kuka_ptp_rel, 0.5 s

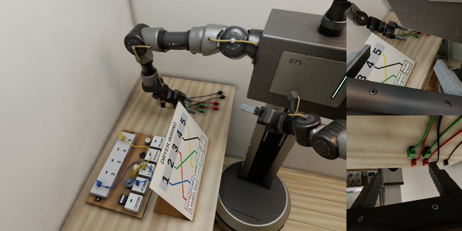R joints 40 86 -129 102 -24 29 145, -17 -453 77, -37 65 -66, -84 -54 -6, 80. L joints 104 2 -118 132 0 -1 -138, 188 -128 388, -52 -69 -50, -40 72 -57, 110. Torso joints 933. Base. Camera 806 -136 1058, -57 -30 -77, -40 91 -6

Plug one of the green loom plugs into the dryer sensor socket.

R: PTP_REL {A1 -14.74, A2 -1.49, A3 7.14, A4 -3.00, A5 8.78, A6 5.59, A7 6.67}
L: PTP_REL {A1 -0.02, A2 0.06, A3 -0.03, A4 -0.02, A5 0.01, A6 0.07, A7 -0.05}
